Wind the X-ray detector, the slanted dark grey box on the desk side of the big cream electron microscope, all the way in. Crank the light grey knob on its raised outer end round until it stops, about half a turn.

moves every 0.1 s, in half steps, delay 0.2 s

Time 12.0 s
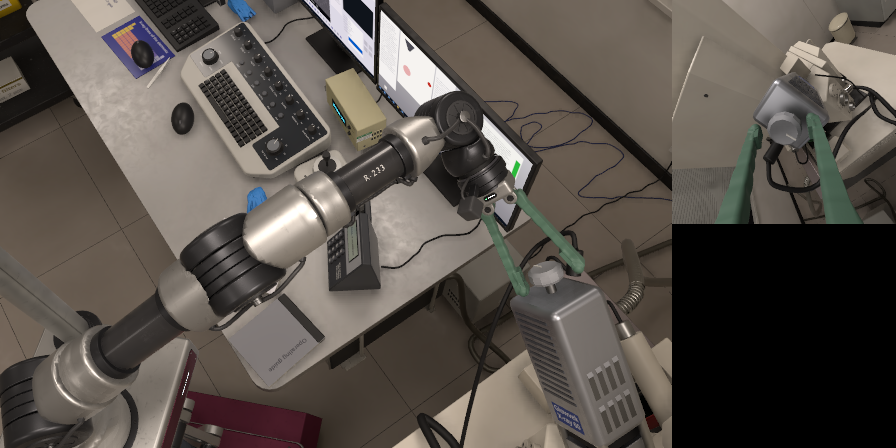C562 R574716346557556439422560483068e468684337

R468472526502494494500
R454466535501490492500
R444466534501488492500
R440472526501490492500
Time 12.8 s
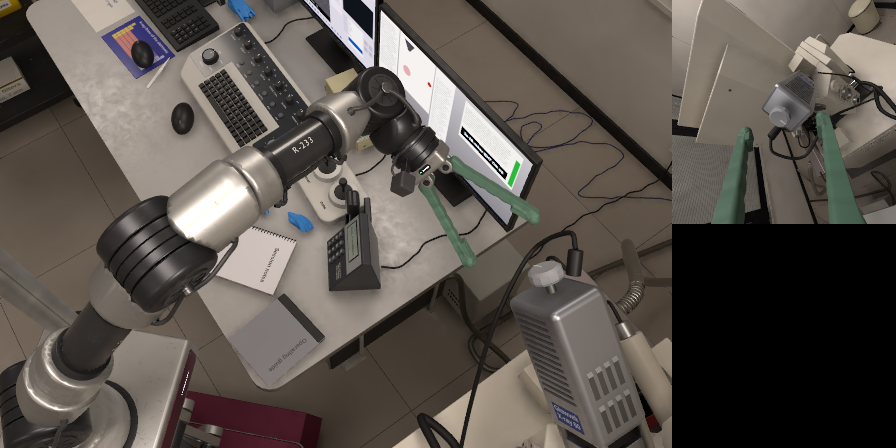C562 R555705356570549448432568474096e451664331

R504502500
hold
hold
hold
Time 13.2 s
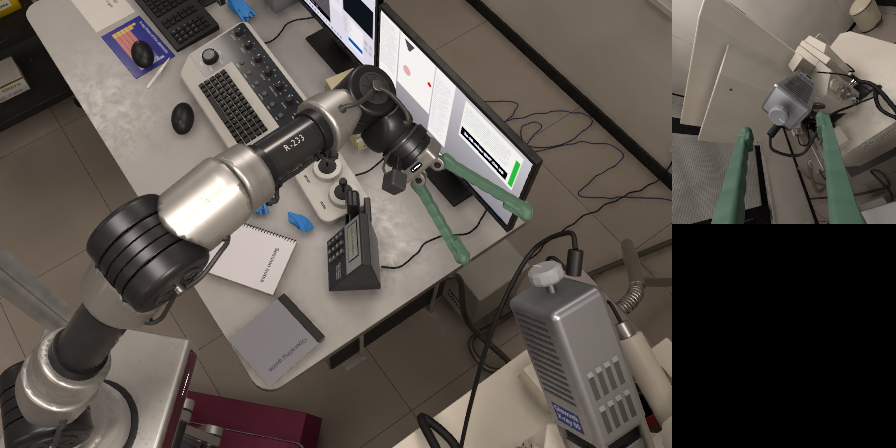C562 R554705356570549448432568474096e449662331

R506500498
hold
hold
R504500500
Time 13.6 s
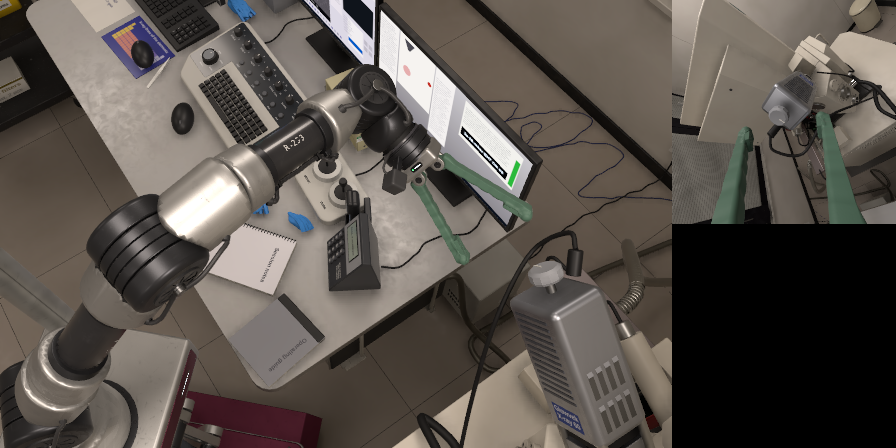C562 R554705356570549448432568474096e449662331

hold
hold
hold
hold
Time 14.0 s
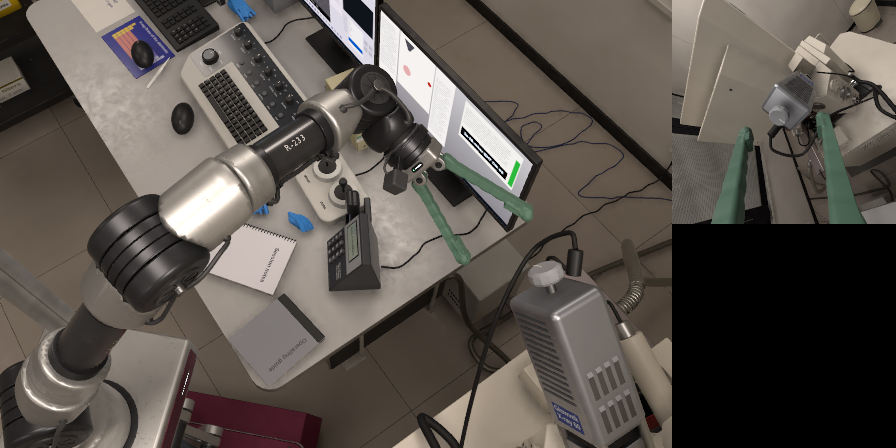C562 R554705356570549448432568474096e449662331

hold
hold
hold
hold
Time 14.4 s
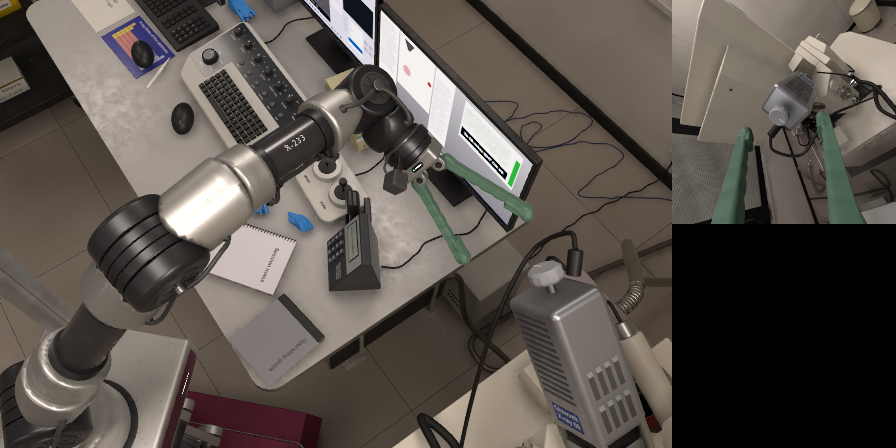C562 R554705356570549448432568474096e449662331

hold
hold
hold
hold
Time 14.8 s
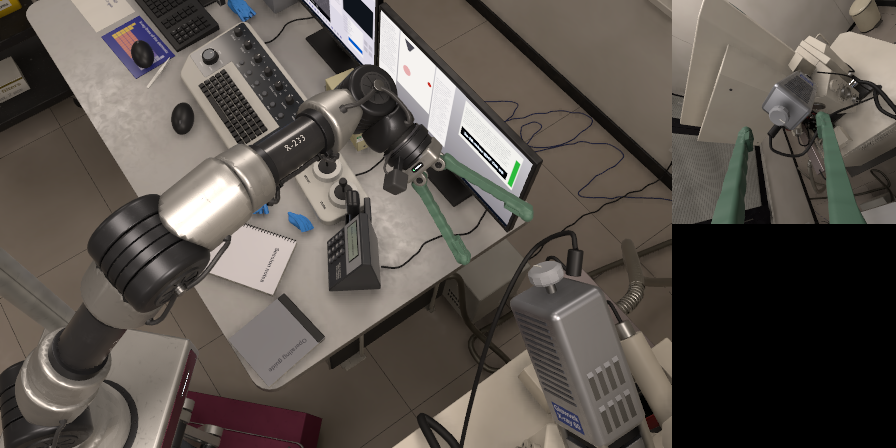C562 R554705356570549448432568474096e449662331

hold
hold
hold
hold
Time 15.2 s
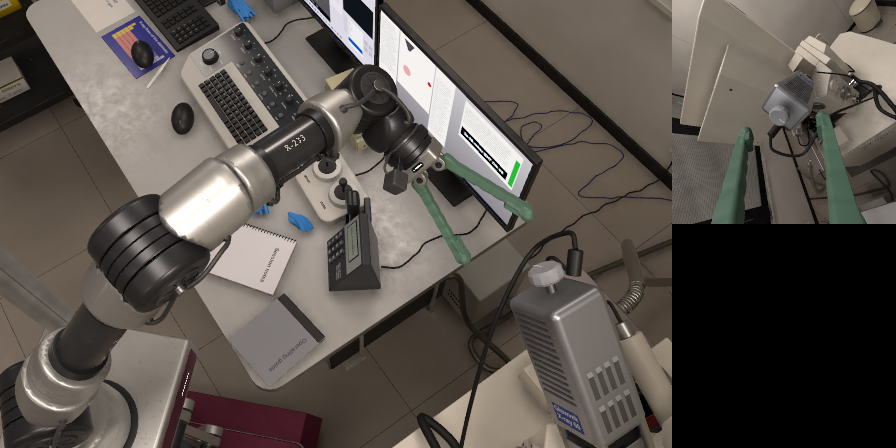C562 R554705356570549448432568474096e449662331

done
